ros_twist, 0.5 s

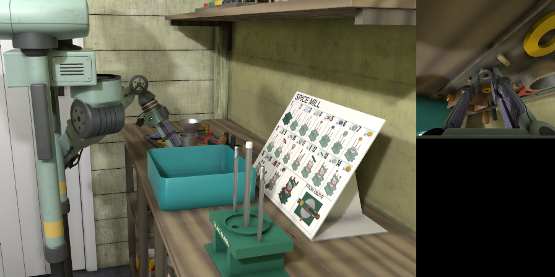R 493 310 35, 45 -22 -86, 56 82 9, 24. Base. Camera 194 -1147 448, 28 93 -25, 96 -28 1

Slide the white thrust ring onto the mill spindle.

twist: {linear: {x: 0.005, y: -0.028, z: 0.068}, angular: {x: 0.00, y: 0.00, z: 0.00}}
gripper: {position: 0.015}
cmd_vel: {linear: {x: 0.000, y: 0.000}, angular: {z: 0.000}}
